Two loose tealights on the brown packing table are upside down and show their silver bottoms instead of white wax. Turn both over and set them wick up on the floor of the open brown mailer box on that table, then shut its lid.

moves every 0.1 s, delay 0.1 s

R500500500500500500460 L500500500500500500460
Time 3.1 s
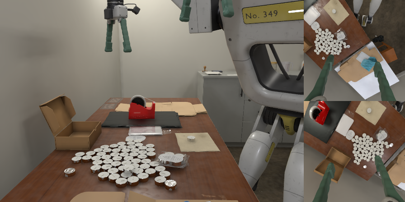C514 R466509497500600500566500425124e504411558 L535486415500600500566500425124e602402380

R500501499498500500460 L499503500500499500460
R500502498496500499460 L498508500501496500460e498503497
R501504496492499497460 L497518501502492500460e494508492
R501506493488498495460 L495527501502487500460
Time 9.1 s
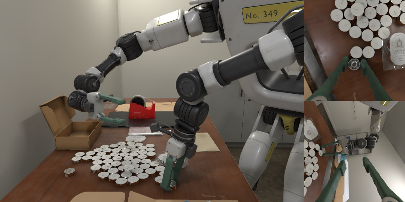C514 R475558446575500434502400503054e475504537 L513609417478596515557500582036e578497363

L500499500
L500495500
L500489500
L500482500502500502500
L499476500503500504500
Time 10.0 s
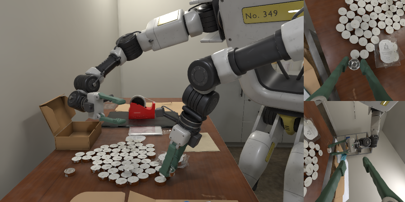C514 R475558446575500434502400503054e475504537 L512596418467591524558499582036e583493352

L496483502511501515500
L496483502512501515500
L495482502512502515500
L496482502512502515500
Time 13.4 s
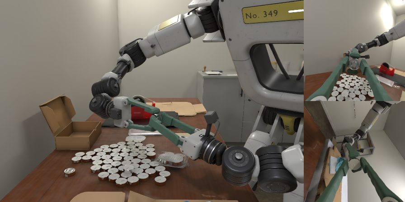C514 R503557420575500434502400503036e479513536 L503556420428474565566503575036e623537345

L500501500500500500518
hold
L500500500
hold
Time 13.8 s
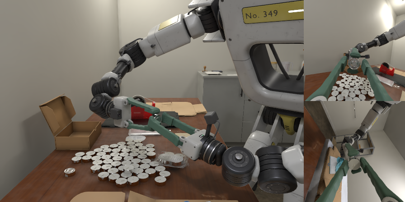C514 R503557420575500434502400503036e479513536 L503556420428474565566503575052e623537345

R499500501
R496500504
R491501508501500500500
R483503517503501502500
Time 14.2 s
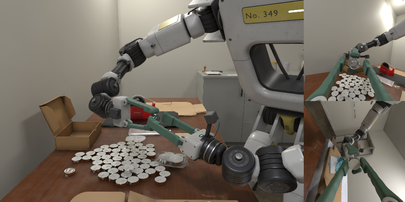C514 R502557421575500434502400503036e479513536 L504556420428474565566503575054e623537345

R475505527506501505500
R469508535510502508500
R467511538513503510500
R467513539515503511500
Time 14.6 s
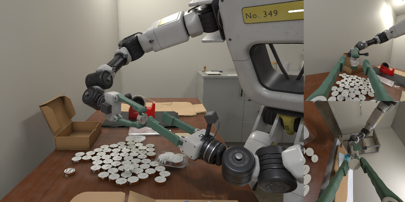C514 R491560434572513432510401491036e477505542 L503556420428474565566503575054e623537345

R467513540515503512500e495465516
R467513540516503512500e497466514
R467513540516503512500e497471510
R466513540516503512500
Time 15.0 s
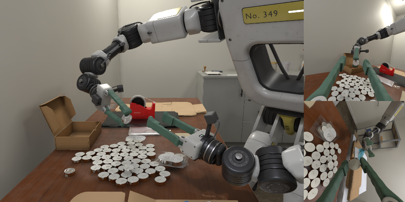C514 R476565451564540434526409469036e476491550 L503556420428474565566503575054e623537345

R466513540515503512500
R466513540515503511500
R466512540516503511500
R466512540516503512500
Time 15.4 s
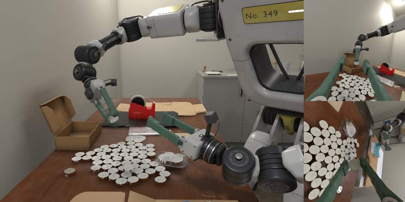C514 R462571469552564443537423448036e476483554 L504556420428474565566503575054e623537345

R466513540516502512500e499486499
R466513541516503512500e499486500
R465512541516503512500
R465512541516503512500
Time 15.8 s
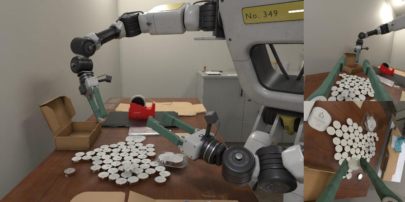C514 R447576487536583457546444431036e476477555 L503556420428474565566503575054e623537345

R465512540516503512500
R465512540516503512500
R465512541516504513500
R465512541516504513500e499497498
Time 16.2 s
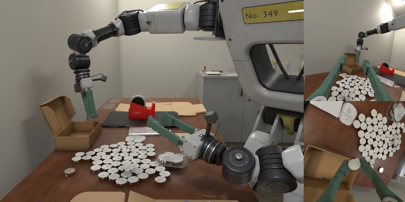C514 R432581505520595476550470419036e476475555 L503556420428474565566503575054e623537345

R466512539515503512500e498496494
R470513533513503510500
R476515525511502509500
R486515514507501506500
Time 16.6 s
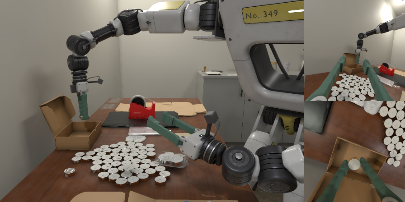C514 R419586521504600496548494413036e475474553 L503556420428474565566503575054e623537345

R494512505
R498506501
R500502500
hold
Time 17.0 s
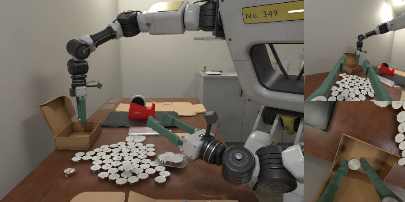C514 R416590524500600500548500412036e474476551 L503556420428474565566503575054e623537345

hold
R501504500
R501509500
R501517500
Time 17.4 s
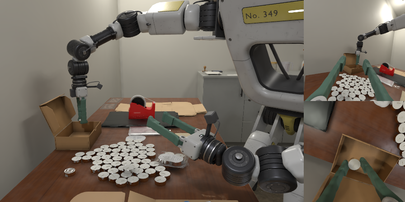C514 R417592524500600500548500412036e474477551 L504556420428474565566503575054e623537345

R501524500
R501529501
R500529500
R500523500
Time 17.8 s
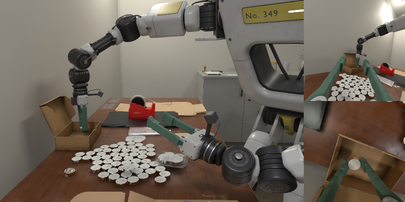C514 R417602524500600500548500412036e474482548 L503556420428474565566503575054e623537345

R500516500
R500510500
R500505501500500500515 L500500500
R500501500
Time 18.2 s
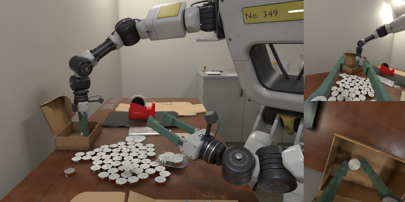C514 R417609524500600500548500412036e473486545 L503556420428474565566503575054e623537345

hold
hold
hold
hold
R500495500500500500503
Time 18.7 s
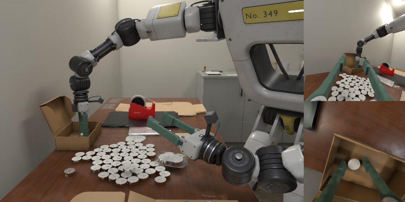C514 R417609524500600500548500412051e473487545 L503556420428474565566503575054e623537345

R500487500
R500475500e502483510
R500466499e502478511
R501465494500499500500
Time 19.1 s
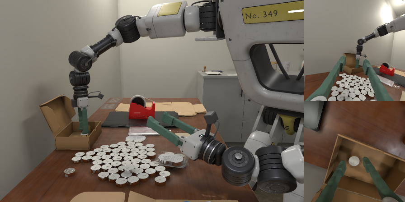C514 R417601524500600500548500412054e474483548 L503556420428474565566503575054e623537345

R502470486501497500500
R503481473501493500500
R505492460500490500500
R506499452500488500500
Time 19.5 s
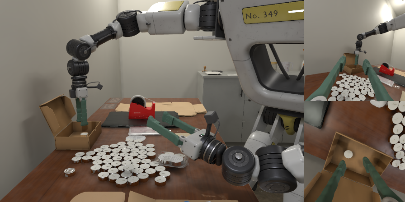C514 R418590515499600500554500416054e474476549 L503556420428474565566503575054e623537345

R506502448500487500500
R506503447500487500500e492499465
R506503448500487501500e492500464
R506503448500487500500e495499462
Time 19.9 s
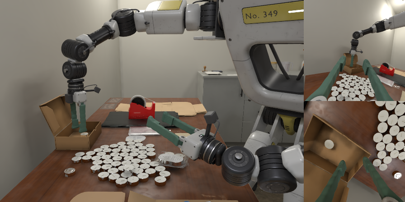C514 R421591493499600500570501428054e470476537 L503556420428474565566503575054e623537345

R507504448500488500500
R506503447500488500500
R506503448500487500500
R507504448500487500500
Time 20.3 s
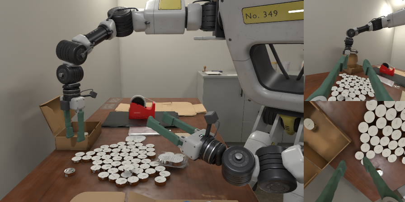C514 R424593470499600500582501443054e468477519 L503556420428474565566503575054e623537345

R507504448500487500500
R506504449499487500500
R506505452499488500500
R505511462500491500500
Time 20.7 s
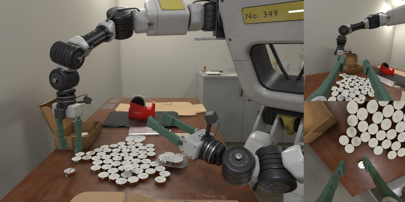C514 R426594448499600500591500460054e470480499 L503556420428474565566503575054e623537345

R503514472500493500500
R502513485e507509480
R501510495e503504492
R500506500
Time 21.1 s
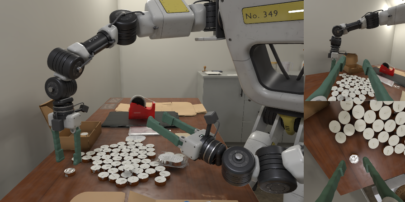C514 R428600438500600500595500467054e474485484 L503556420428474565566503575054e623537345

R500502501
hold
hold
R500503500
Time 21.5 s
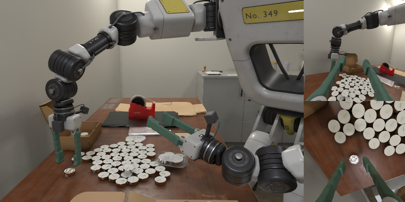C514 R428600438500600500595500467054e475486484 L503556420428474565566503575054e623537345

R499506500
R500511500
R500514500
R499515500
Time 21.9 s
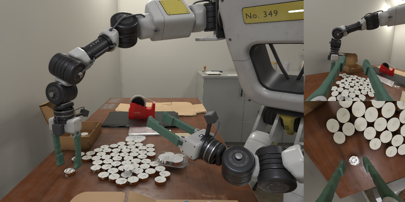C514 R428604438500600500594500467054e475488483 L503556420428474565566503575054e623537345

R500514500
R500510500
R500506500
R500503500
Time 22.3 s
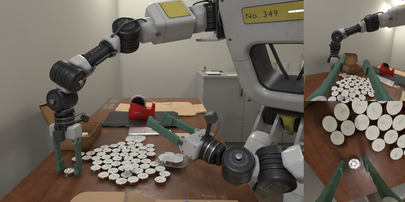C514 R428609438500600500594500467054e477493480 L503556420428474565566503575054e623537345

hold
hold
R500500500500500500477
hold
hold
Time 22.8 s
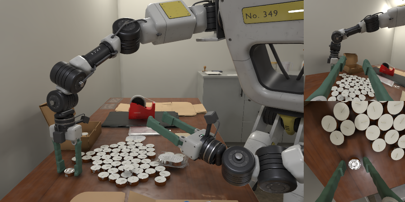C514 R428610438500600500594500467054e477494480 L503556420428474565566503575054e623537345

hold
hold
hold
R500497500
R500493500
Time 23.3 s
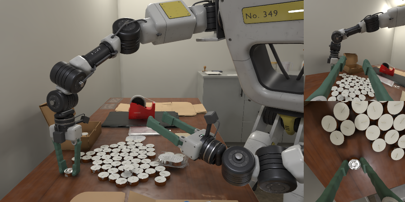C514 R428610438500600500594500467036e477494480 L503556420428474565566503575054e623537345

R502484500
R507475500
R513469500499501500500
R522468500498503501500
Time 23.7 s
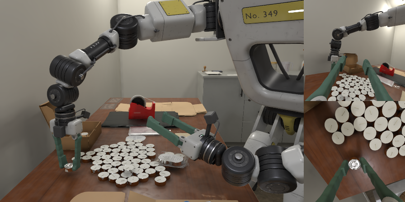C514 R429603438499600499594501467036e475488484 L503556420428474565566503575054e623537345

R528468500498503502500
R532467500497503502500
R535466500497504502500
R537465500497504502500 L498500501
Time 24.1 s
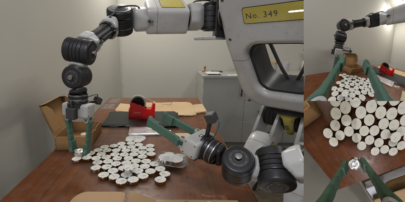C514 R440589438495600496593503463036e469477500 L503556420428474565566503575054e623537345

R537464500496504502500e498478525 L495500503498498500500
R537464500496504503500 L488501507495495499500
R538465500496505504500 L480502511492493499500
R537467500496505504500 L472505515489490499500
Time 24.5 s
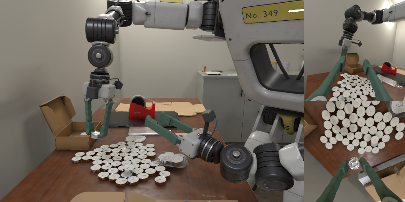C514 R456573438489599490590505457036e468468512 L501556422426477563564506577054e621537345

R534468500496504503500 L467505518488489499500
R526475501497503502500 L467504519488489498500
R518484500498502502500 L468503518490490498500
R509493500 L471501516493493499500
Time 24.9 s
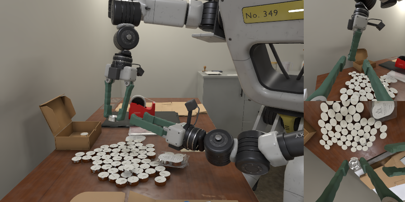C514 R470559438482597485587508451036e469462516 L488558429417487555552518583054e612536351

R503498500 L473500514
L475499513499499499500
R500500499 L479498512
L485498509
